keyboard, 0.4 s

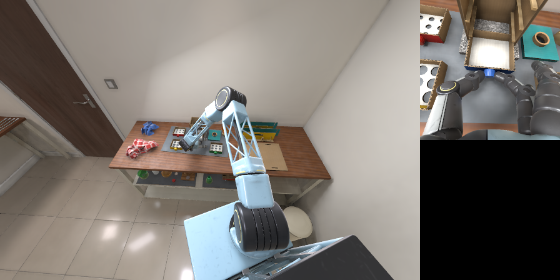R -131 949 825, 13 72 68, 99 -8 -10, 17, tips 0 -23 175, 30 95 176, 0 18 177, -30 95 176. Camera 1780, 0 74 67, 100 0 0

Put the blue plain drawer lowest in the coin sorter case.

> d6 r1 w49 x15
